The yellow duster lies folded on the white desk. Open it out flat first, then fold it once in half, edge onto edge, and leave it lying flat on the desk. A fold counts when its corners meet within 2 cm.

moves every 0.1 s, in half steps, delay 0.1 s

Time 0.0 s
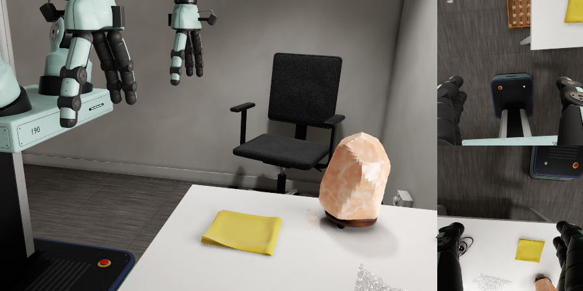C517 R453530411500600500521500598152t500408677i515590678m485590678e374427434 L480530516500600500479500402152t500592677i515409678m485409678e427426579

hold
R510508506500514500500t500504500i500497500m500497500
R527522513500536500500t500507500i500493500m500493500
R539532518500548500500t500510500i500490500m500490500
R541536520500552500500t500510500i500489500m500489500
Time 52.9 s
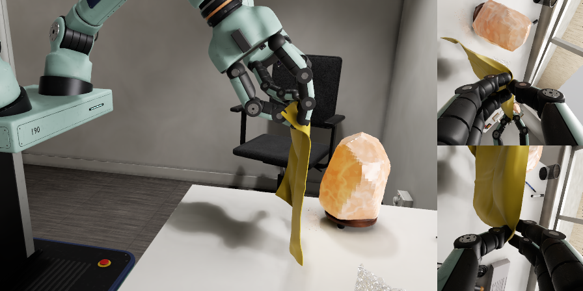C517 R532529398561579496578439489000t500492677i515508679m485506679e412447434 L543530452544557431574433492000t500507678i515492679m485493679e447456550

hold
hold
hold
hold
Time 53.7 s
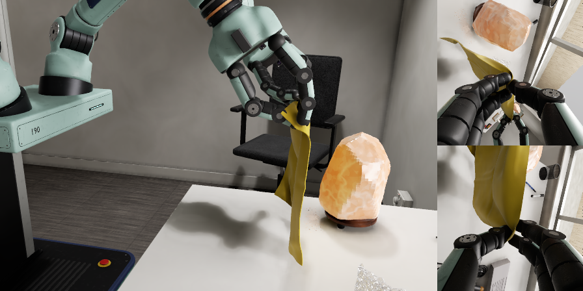C517 R532529398561579496578439489000t500492677i515508679m485506679e412447434 L543530452544557431574433492000t500507678i515492679m485493679e447456550

hold
hold
hold
hold
hold
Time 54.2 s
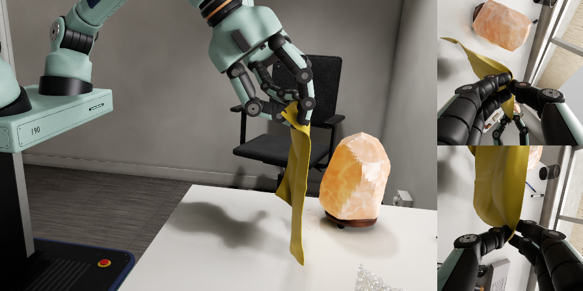C517 R532529398561579496578439489000t500492677i515508679m485506679e412447434 L543530452544557431574433492000t500507678i515492679m485493679e447456550

hold
hold
hold
hold
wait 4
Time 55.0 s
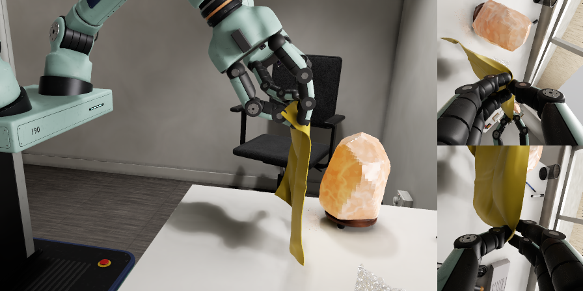C517 R532529398561579496578439489000t500492677i515508679m485506679e412447434 L543530452544557431574433492000t500507678i515492679m485493679e447456550

hold
hold
hold
hold
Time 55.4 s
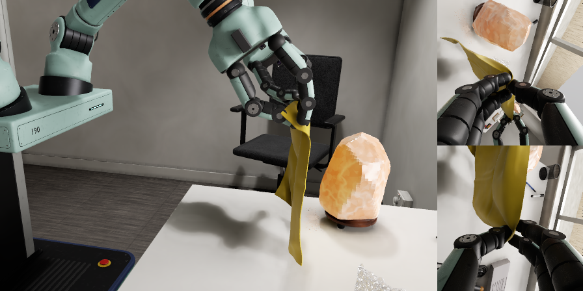C517 R532529398561579496578439489000t500492677i515508679m485506679e412447434 L543530452544557431574433492000t500507678i515492679m485493679e447456550

hold
hold
hold
hold
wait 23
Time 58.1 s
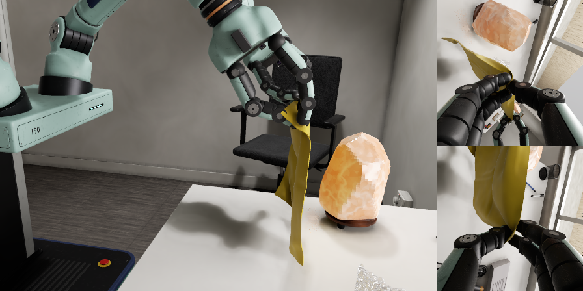C517 R532529398561579496578439489000t500492677i515508679m485506679e412447434 L543530452544557431574433492000t500507678i515492679m485493679e447456550

hold
hold
hold
hold
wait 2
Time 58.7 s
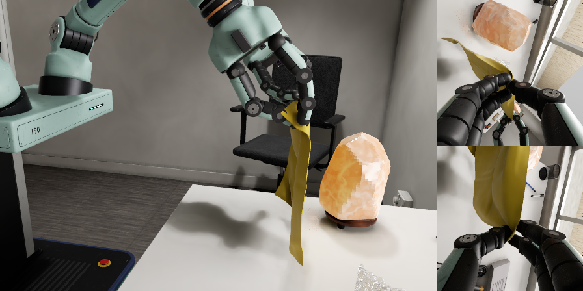C517 R532529398561579496578439489000t500492677i515508679m485506679e412447434 L543530452544557431574433492000t500507678i515492679m485493679e447456550

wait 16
Le494498494
Le489498485
Le485498481
Le483500479
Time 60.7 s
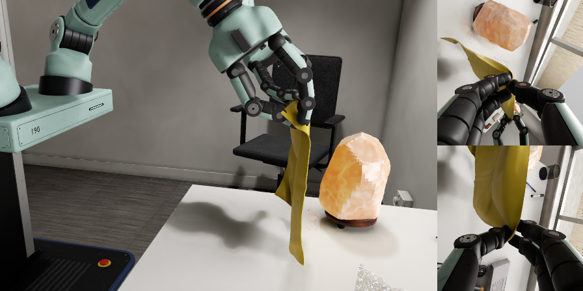C517 R532529398561579496578439489000t500492677i515508679m485506679e412447434 L543530452544557431574433492000t500507678i515492679m485493679e446456547

Le483500477
Le483500477
Le483502477
Le481504475
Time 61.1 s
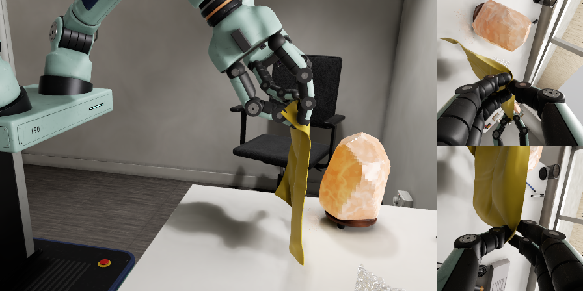C517 R532529398561579496578439489000t500492677i515508679m485506679e412447434 L543529452544557431574433492000t500507678i515492679m485493679e442456542

Le481506475
R508502498500498500500 L508500500500498498500
R524506493 L522504497
R534510490502498500500 L534510496
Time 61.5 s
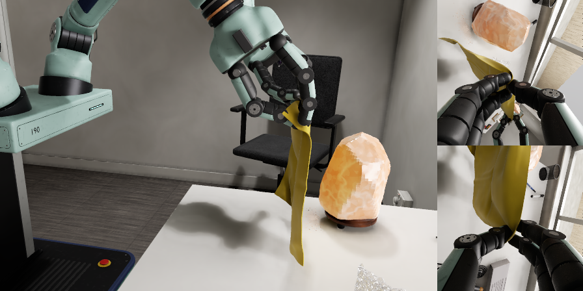C517 R534530397561579496578439490000t500492677i515508679m485506679e414449434 L545530452545557432573432492000t500507678i515492679m485493679e441459538

R534512492 L536512494
R516516495500498498500 L518516497502500498500
R490522502500498496500 L490520504
R464528508500498494500 L464528508500500496500e484476503
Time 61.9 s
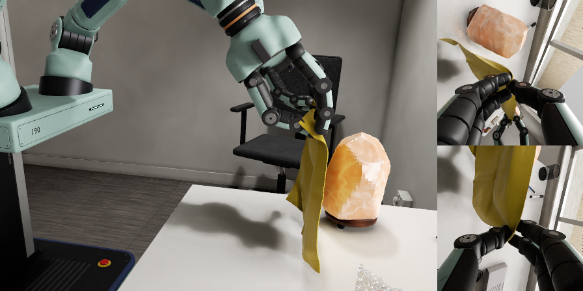C517 R536535396562578498578438491000t500492677i515508679m485506679e416453432 L548534452546557432573432492000t500507678i515492679m485493679e443463537

R446534509500500494500 L448532511500502496500e480466507
R439540513500500494500 L439540513504502498500e483464511
R437544513500500494500 L439544515504502498500e485468511
R437550515502500494500 L437552513504504496500e480478499
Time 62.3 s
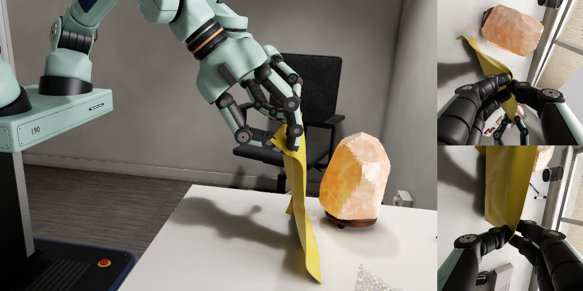C517 R523543399566575497575434491000t500492677i515508679m485506679e406448427 L535543454546557432571430489000t500507678i515492679m485493679e439456539

R437558513502500494500 L437558513504504496500e475490483
R437564513500498494500 L439562513504504496500e468498470
R439564513500498494500 L439564513506504496500e466506462
R439564513500500494500 L439564513506504496500e466512460
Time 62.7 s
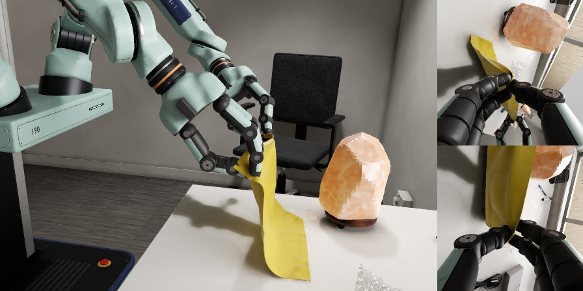C517 R512555401569572497572431491000t500492677i515508679m485506679e396449417 L523555457546558433568428486000t500507678i515492679m485493679e433455534

R439566513502500496500 L439564513504504496500e466516458
R439564513502500494500 L441562515504504496500e468520460
R443562513 L443562513506506496500e470522461
R444558511500498494500 L444560511506504496500e472524463
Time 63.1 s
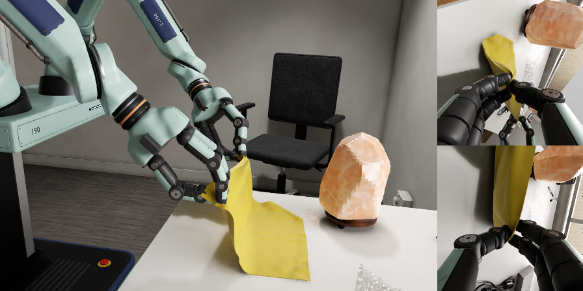C517 R498569404572570497569429491000t500492677i515508679m485506679e386458406 L510569460546559433565427481000t500507678i515492679m485493679e426459525

R449554513500498494500 L448554511504504498500e474524465
R446554511502500494500 L449554513504504498500
R449554513 L451554512506504496500
R452552510500500496500 L452550510506506496500
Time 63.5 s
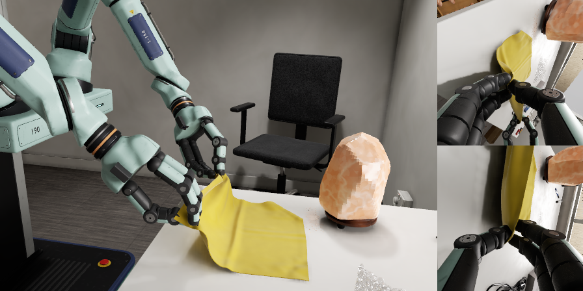C517 R487581407574567498567426491000t500492677i515508679m485506679e376469397 L499581462545560434563426476000t500507678i515492679m485493679e420465517

R458544508500500496500 L458542508504504496500
R464534508500500496500 L464534508504504498500
R470526507 L470526505
R474522505500500498500 L474522505504502500500
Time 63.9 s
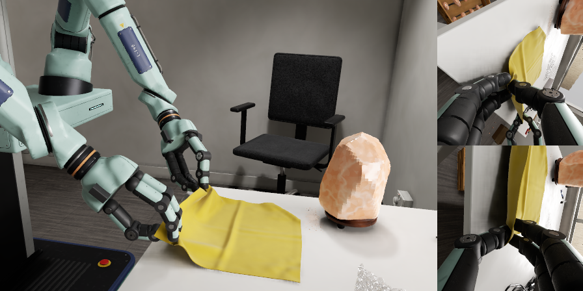C517 R479589408576565497564424491000t500492677i515508679m485506679e370477392 L490589464544561434561426472000t500507678i515492679m485493679e416469513

R474520507 L474518505504502498500
R480514503 L480512503
R492506502 L490508502
hold
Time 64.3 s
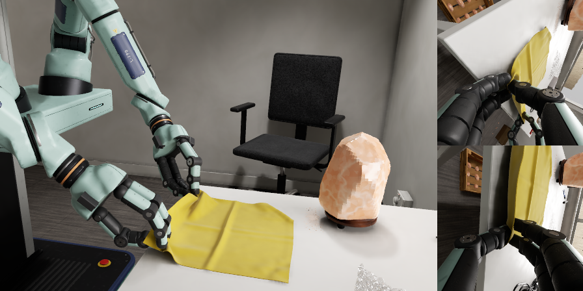C517 R475592409576565497564424491000t500492677i515508679m485506679e367480390 L487591464545561435559425470000t500507678i515492679m485493679e414471511

Lt500489495i500509496m500509497
Lt500488494i500510495m500509496
Lm500510496
hold
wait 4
